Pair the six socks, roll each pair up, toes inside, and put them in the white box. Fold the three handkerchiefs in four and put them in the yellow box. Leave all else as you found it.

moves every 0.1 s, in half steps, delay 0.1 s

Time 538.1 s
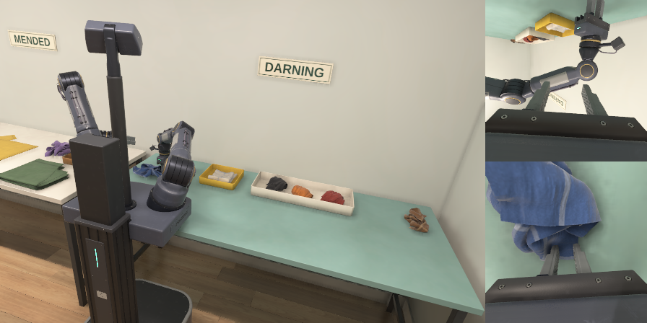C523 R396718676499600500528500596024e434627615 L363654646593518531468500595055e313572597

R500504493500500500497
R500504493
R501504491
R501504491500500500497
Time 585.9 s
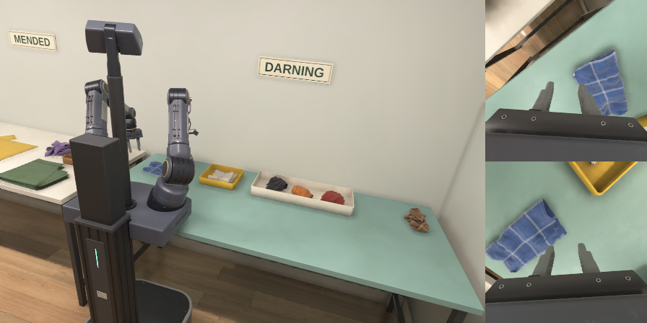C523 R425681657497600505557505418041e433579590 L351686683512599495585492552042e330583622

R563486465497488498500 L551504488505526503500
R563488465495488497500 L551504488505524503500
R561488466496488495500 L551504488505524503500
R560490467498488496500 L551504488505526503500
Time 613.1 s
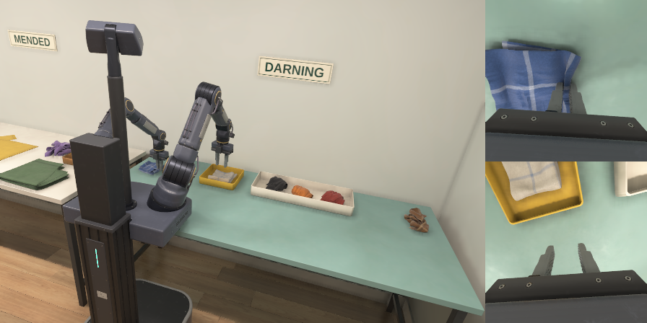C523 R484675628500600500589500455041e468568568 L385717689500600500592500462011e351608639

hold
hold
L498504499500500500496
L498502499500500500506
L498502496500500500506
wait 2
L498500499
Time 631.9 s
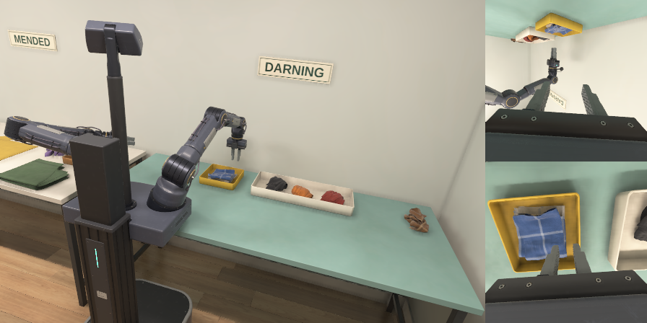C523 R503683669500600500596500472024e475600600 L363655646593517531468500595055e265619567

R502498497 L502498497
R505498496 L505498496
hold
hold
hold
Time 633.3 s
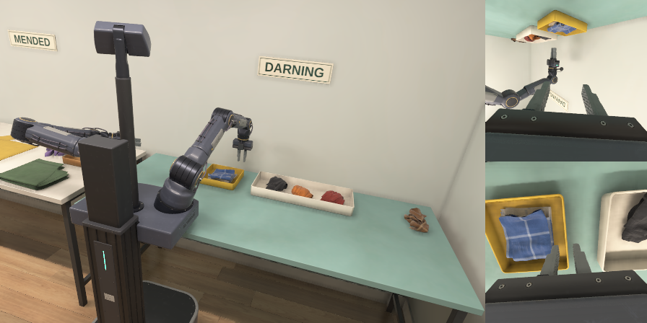C523 R514683666500600500596500472024e485600597 L373655643593517531468500595055e276619564

B500459499
B500455500
B500451500
B500448500
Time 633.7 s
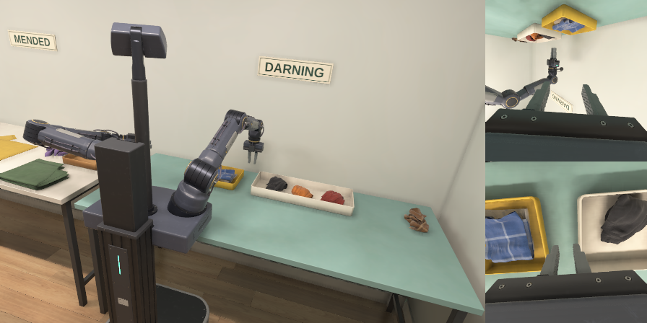C523 R530683661500600500596500472024e501600592 L390655638594517531468500595055e292619559

B500443499
B500440500
B500437499
B500434500
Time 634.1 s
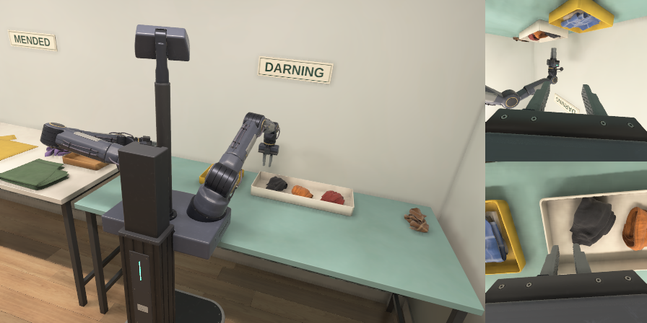C523 R552683654500600500596500471024e523600585 L412655631594517531469500595055e314619553

B500431499
B500429500
B500427499
B500426500
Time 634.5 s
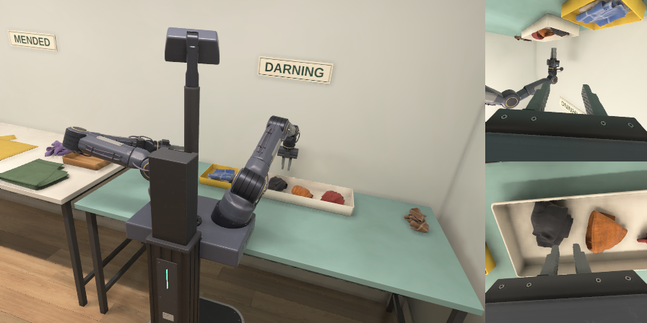C523 R580683646500600500596500471024e551600577 L439655623594517531469500595055e341619545

B500425499
B500423500
B500422499
B500422500
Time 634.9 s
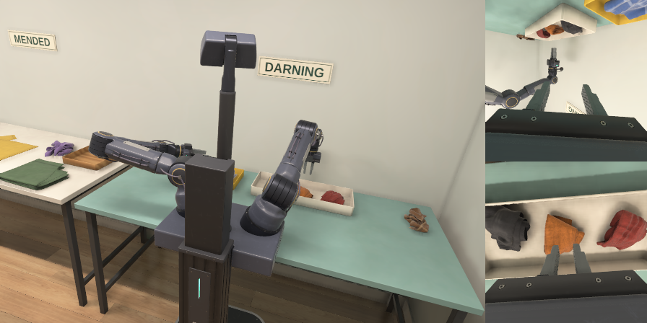C523 R610683636500600500596500471024e581600567 L469655614594517531469500595055e371619536

B500420499
B500422499
B500422499
B500421500
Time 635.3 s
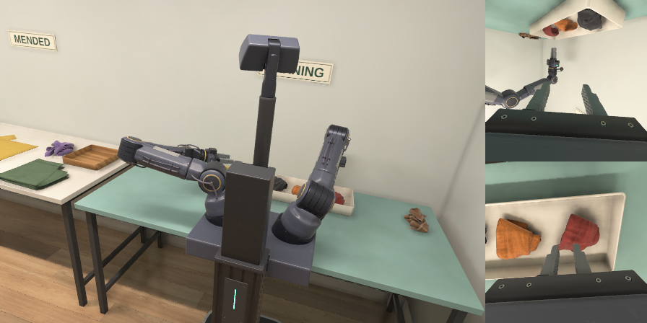C523 R641683626500600500596500471024e612600558 L501655604594517531469500595055e402619526

B500423500
B500425500
B500425499
B500427499
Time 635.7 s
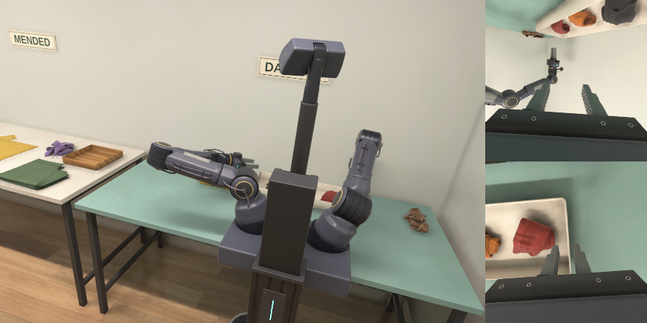C523 R672683617500600500596500471024e643600548 L531655595594517531469500595055e433619517

B500431499
B500433500
B500435500
B500438500
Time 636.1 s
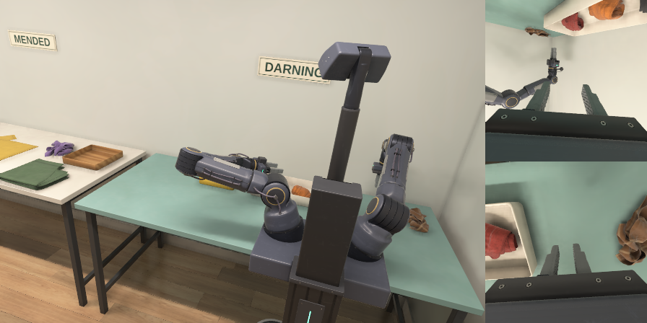C523 R701683608500600500596500471024e671600539 L560655586594517530469500595055e461619508

B500442499
B500444499
B500447500
B500452500
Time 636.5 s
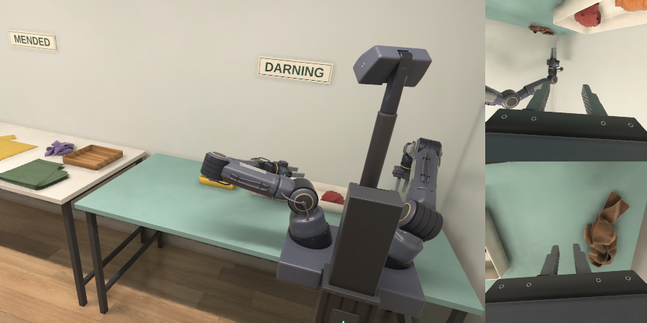C523 R725683600500600500596500471024e695600532 L584655579594517530469500595055e485619501

B500456500
B500460500
B500463500
B500468499
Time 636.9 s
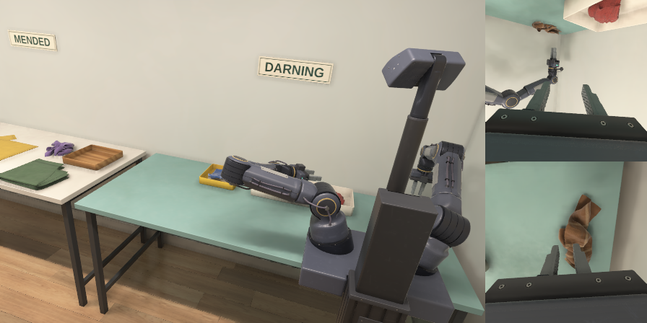C523 R743683595500600500596500471024e713600526 L602655573594517530469500595055e503619495

B500473499
B500478500
B500483500
B500487500
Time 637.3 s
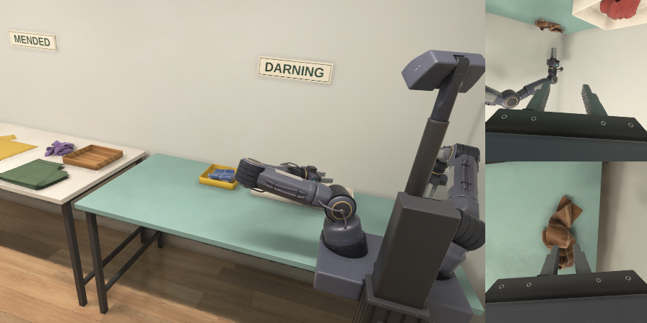C523 R754683591500600500596500470024e724600522 L613655570594517530469500595055e514619492

B500492500
hold
hold
hold
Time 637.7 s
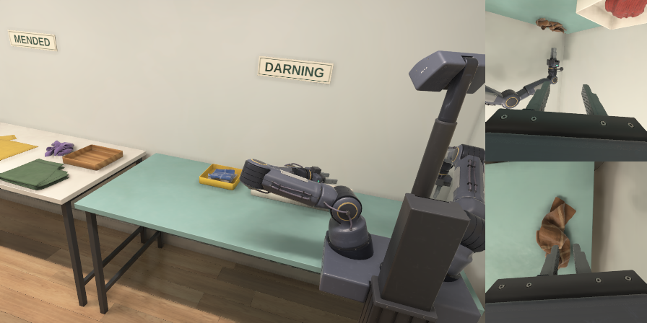C523 R758683590500600500596500470024e728600521 L617655568594517530469500595055e518619491

hold
hold
B501500500
B509500500
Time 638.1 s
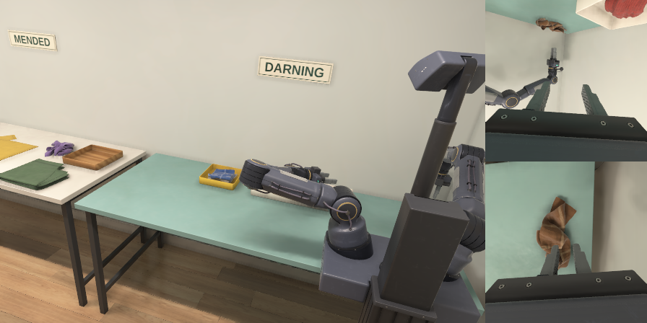C523 R757683590500600500596500470024e728600521 L617655569594517530469500595055e518619491

B521500500
B527500500
B520500500
hold
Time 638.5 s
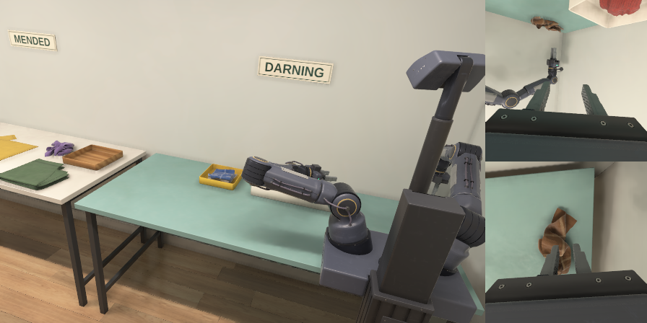C523 R760683598500600500596500470024e730601528 L619655577594517530469500595055e520619498

hold
hold
hold
hold
